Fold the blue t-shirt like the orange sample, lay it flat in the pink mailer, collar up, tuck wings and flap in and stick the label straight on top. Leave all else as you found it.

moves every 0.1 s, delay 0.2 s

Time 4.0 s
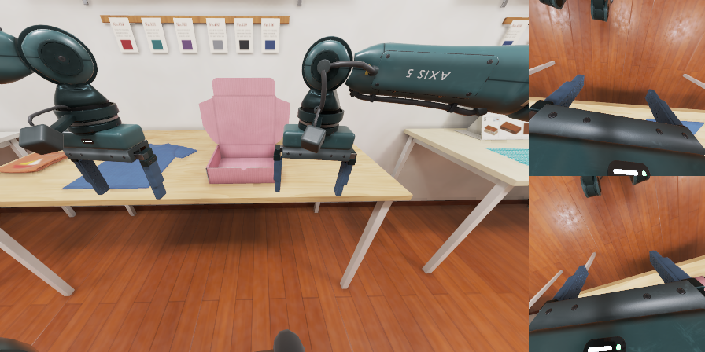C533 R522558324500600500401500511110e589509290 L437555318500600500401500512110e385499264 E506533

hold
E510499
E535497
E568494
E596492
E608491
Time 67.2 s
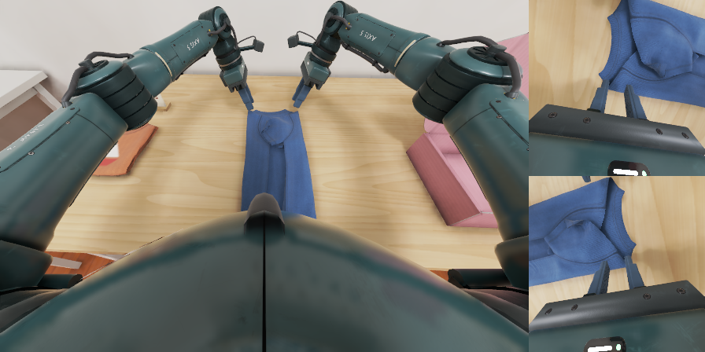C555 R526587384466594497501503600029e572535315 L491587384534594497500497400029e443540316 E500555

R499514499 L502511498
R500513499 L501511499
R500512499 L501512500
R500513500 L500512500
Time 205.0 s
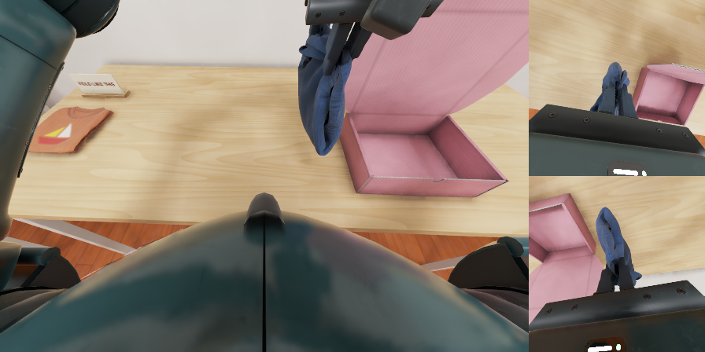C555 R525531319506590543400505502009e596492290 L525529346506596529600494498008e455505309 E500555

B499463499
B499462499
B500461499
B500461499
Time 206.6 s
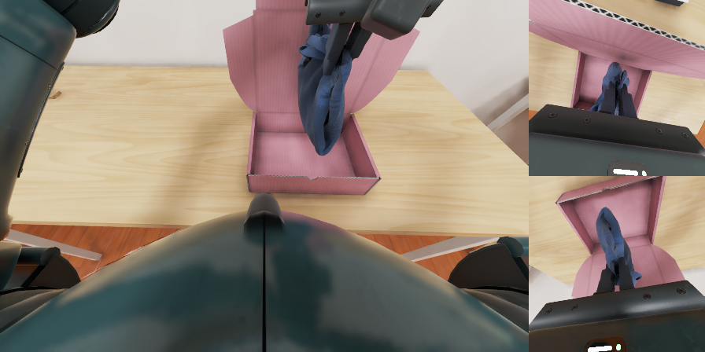C555 R525531319505590543400505502009e596492290 L525529346506596529600494498008e455505309 E500555

B500474500
B500476500
B499479499
B499481499
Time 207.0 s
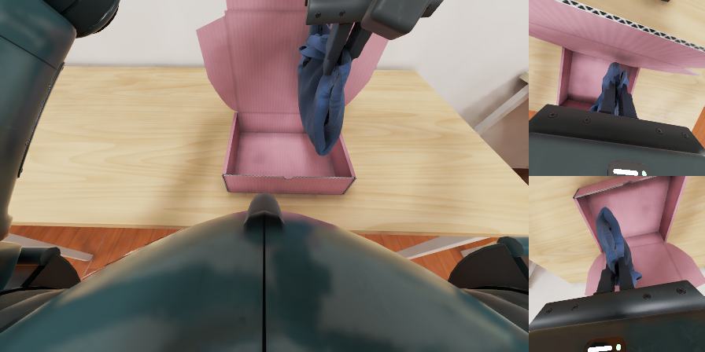C555 R525531319505590544400505502009e596492290 L525529346506596529600494498008e455505309 E500555

B500483500
B500486500
B500489500
B500492500
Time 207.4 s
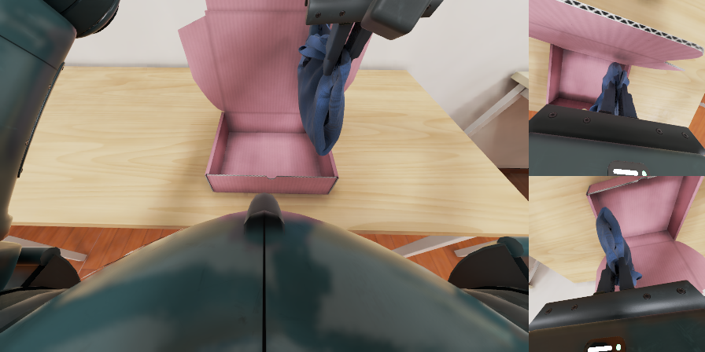C555 R525531319505590544400505502009e596492290 L525529346506596529600494498008e455505309 E500555

B500495500
B500497500
hold
hold
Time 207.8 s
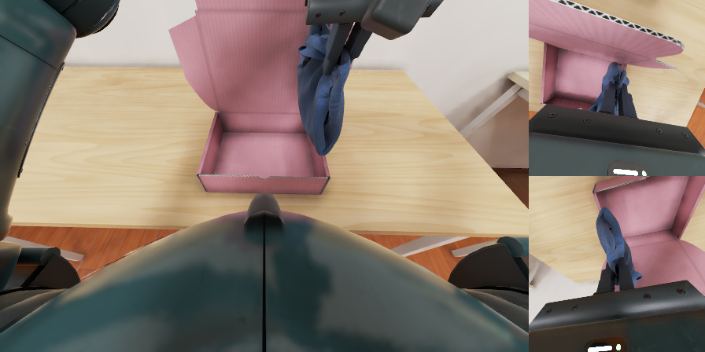C555 R525531319505590543400505502009e596492290 L525529346506596529600494498008e455505308 E500555

hold
R499501500500499499500 L500501500501498500500
R499502500501497498500 L500502500502497499500
R499503501501495498500 L499503500503495498500
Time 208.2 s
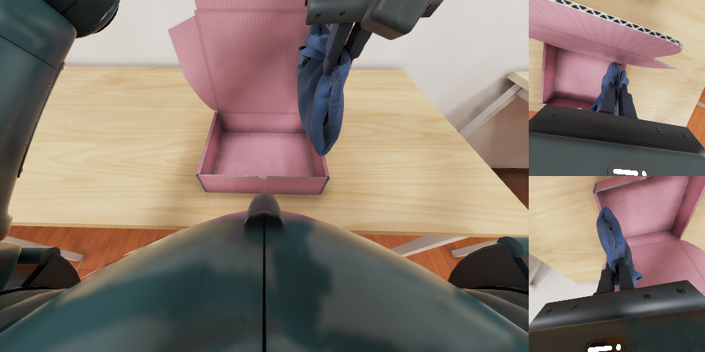C555 R525531319506590543400505502009e596492290 L525529346506596529600494498008e455505308 E500555

R498505501501493497500 L498505499503493497500
R498507501501492496500 L499508500504491497500
R498509501502492496500 L499510500504491497500
R499511500 L499511500
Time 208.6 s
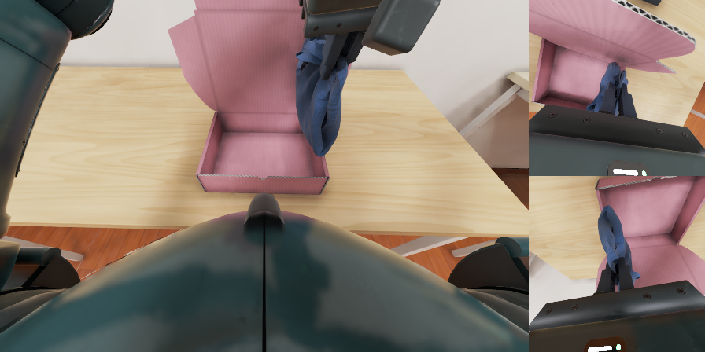C555 R524533319506589545401510493009e596493291 L524531346507594534599491507008e453505309 E500555

R499513500500498499500 L499513500501498500500
R499515500 L499516500
R499518500500500500500 L500518500
R499520500 L500520500
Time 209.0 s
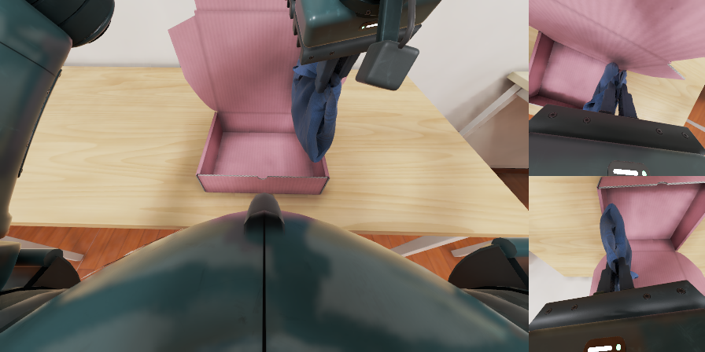C555 R523538319506588547402513487009e596495292 L524537346506593537598488513008e450507310 E500555

R500522500 L499522500
R500523500e500506504 L499523500
R500523500 L500523500
R500518500 L500519500
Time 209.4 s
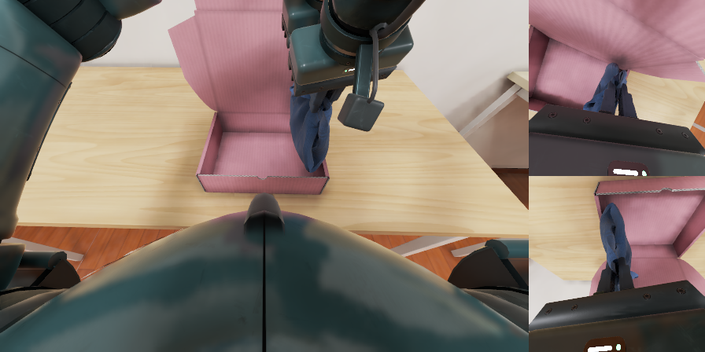C555 R523548319506588547402513487009e595498295 L524546346506593537598488513008e449512312 E500555

R500513500 L500513500
L500506500
hold
R499500500
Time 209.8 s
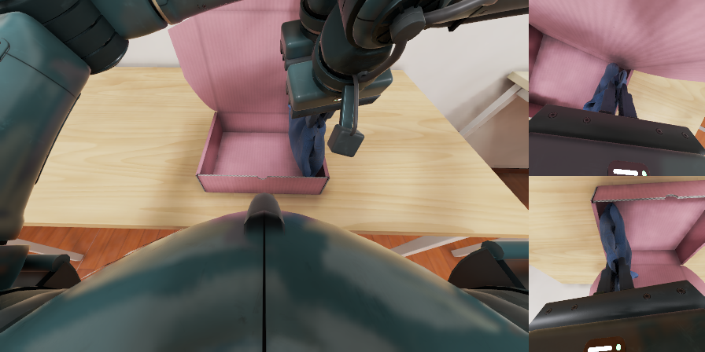C555 R523555319506588547402513487009e595500296 L524553346506593537598488513008e447516313 E500555

hold
hold
hold
hold
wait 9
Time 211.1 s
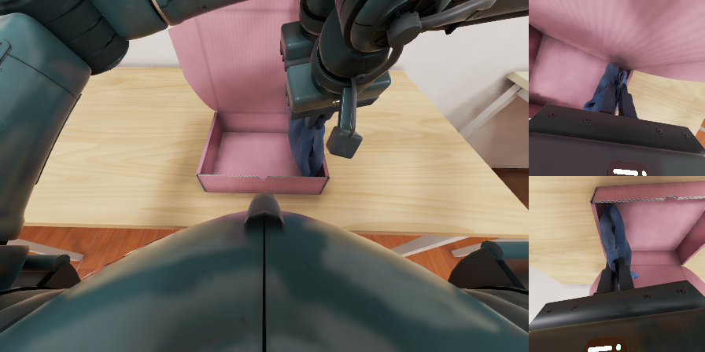C555 R523555319506588547402513487009e595501297 L524553346506593537598488513008e447516313 E500555

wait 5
R500502500 L499503500
R499505500 L499506500
R498508500 L498508500
R496510500 L496510500
R494512500 L494512500
R492513501500500499500 L492513500500500499500
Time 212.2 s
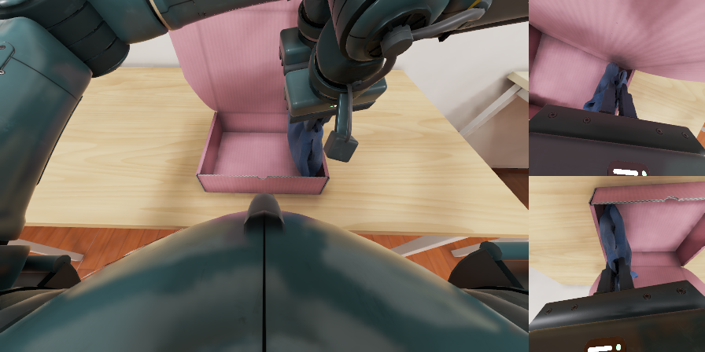C555 R523557319506588547402513487009e594501297 L523555346506593537598488513008e447517314 E500555

R489513501 L490513500
R487511501500500499500 L487512501500500499500
R486511500500500499500 L485511501500500499500
R485511500 L484511500500500499500
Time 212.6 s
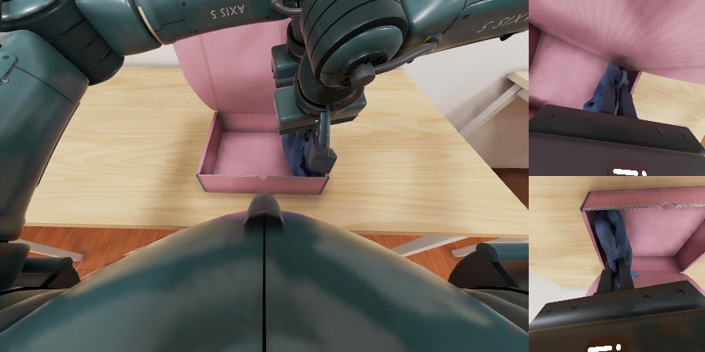C555 R519563320507588547402514487009e590503301 L520561346507593537598488513008e442520314 E500555

R484510501500500499500 L484511500500500499500
R485510501 L485510500500500499500
R486511500500499499500 L486511500500500499500
R486512500 L486512500500500499500
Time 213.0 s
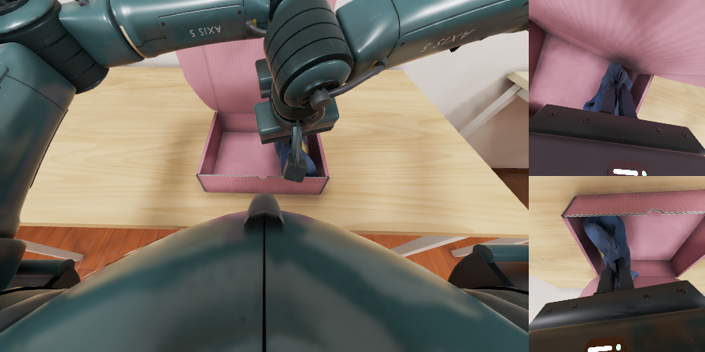C555 R512567320508588547402516488009e581504305 L513566346508592537598486513008e434523315 E500555

R486512500500500499500 L486512501
R486511501500500499500 L486512501499499499500
R487511501 L487512500
R487512500500500499500e482502504 L487512500500500499500
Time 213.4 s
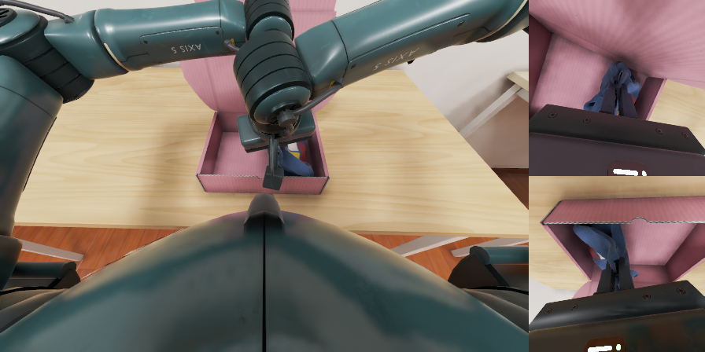C555 R506573320510588546402517487009e573506308 L507571346510592538598484513008e427527314 E500555

R487512500 L487512500
R487512501 L487512500500500499500
R488513500500499499500 L488513501500500499500
R488512500 L488513501
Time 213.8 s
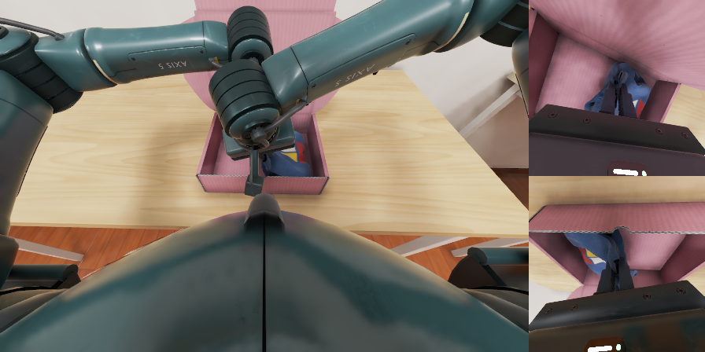C555 R500578320511588547403519488009e565507310 L501576346511592537598483513008e421530313 E500555

R488513500 L487513500
R488513501 L488514500
R488514501500500501500 L489514500
R489514500 L489514500500500501500
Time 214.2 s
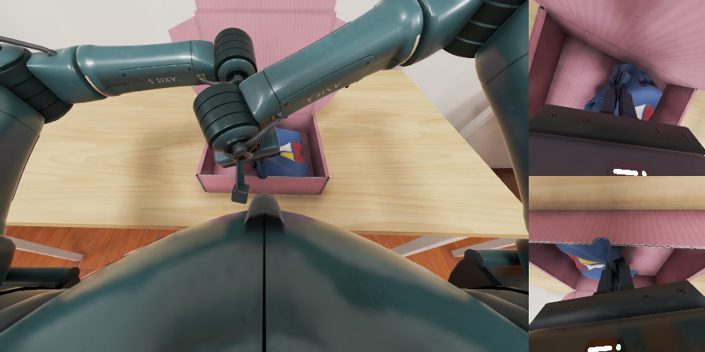C555 R495584320512588547403520487009e558511312 L496582346512592537597482513008e415533311 E500555

R491512500 L490512500
R493510500500500501500 L493510500
R495507500 L495508500
R497505501 L496506500500500501500
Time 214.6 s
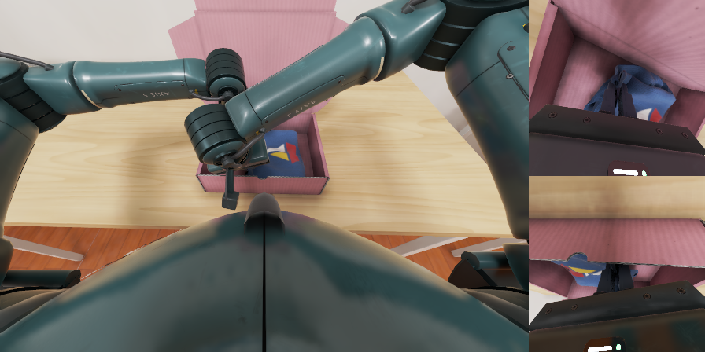C555 R490590320511588547403519487009e553515313 L491588347511592537598483513008e411537309 E500555

R498503500
hold
hold
R500500500
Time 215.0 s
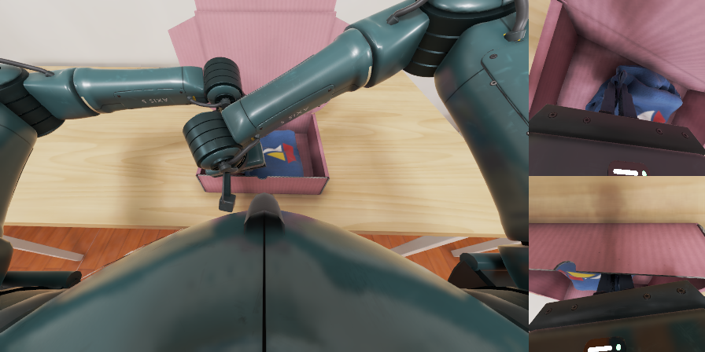C555 R489592320510588547403518487009e551516313 L489590347511592537598483513008e410538309 E500555

R500500500500500500507 L500500500500500500508
R498500500 L498500500
R496500500500500501510 L496500501500500501510
R494500500500500501508 L494500501500500501509
R493500501500500502509 L493500500500500502511
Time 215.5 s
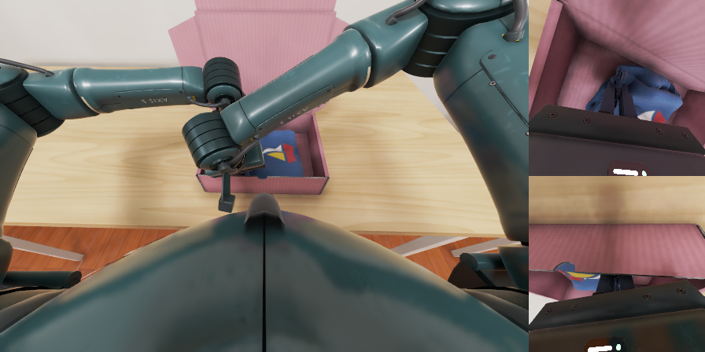C555 R488592320510588547402518487010e550516313 L489590347511592537598483513009e410538309 E500555

R492500501 L492500500
R493500500500500502519 L493500500500500502520
R494500500 L494500500
R495500500500500502514 L495500500500500502514
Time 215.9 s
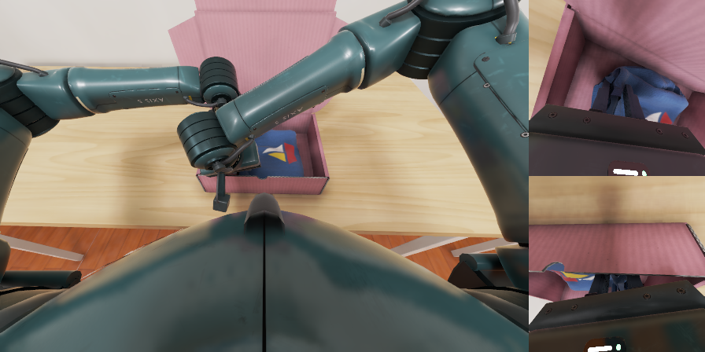C555 R485592320508588547402516487029e549517313 L486590347509592537598485513029e408537308 E500555

R495500500 L495500500
R496500500500500502511 L496500500500500502511
R497499500
R499498500501500502500 L499499500500500502500
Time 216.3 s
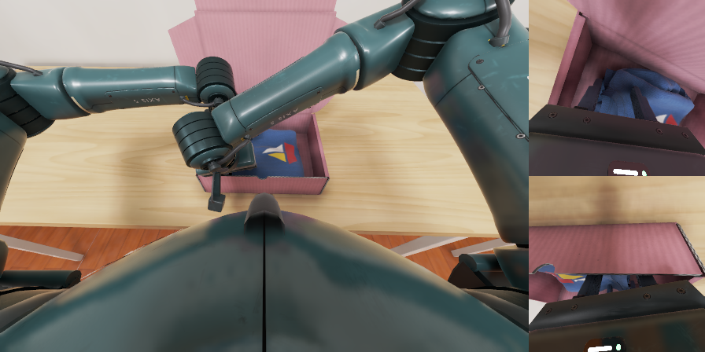C555 R483592320506588546402514487051e548517313 L484590347506593537598488513052e407537307 E500555

R499495500 L499495500
R499491499500500502500 L499490499500500501500
R499486497 L499485499500500501500
R499482496500500501500 L499482499500500502500
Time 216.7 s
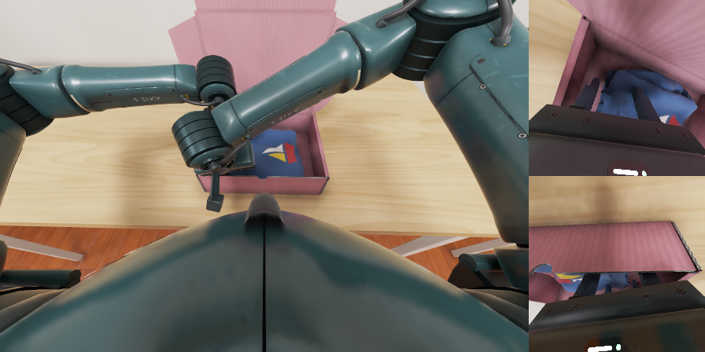C555 R482591320504588547401511487060e548517313 L483590347504593537599491513060e408536308 E500555

R499480496500500501500 L500480498
R500481496500500501500 L500480498500500501500
R500481496 L500480498
R500480495 L500481498e501487499
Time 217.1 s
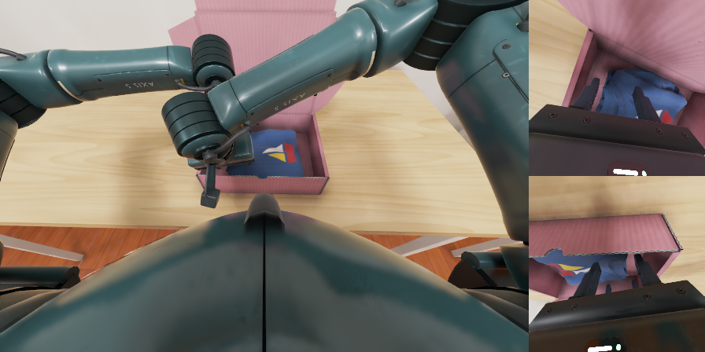C555 R481584319502588547401509488060e550513313 L482582346502593537599493513060e408532308 E500555

R500480494 L500479497
R500480494 L500479497
R500482495 L500482498
R500486496 L500487499
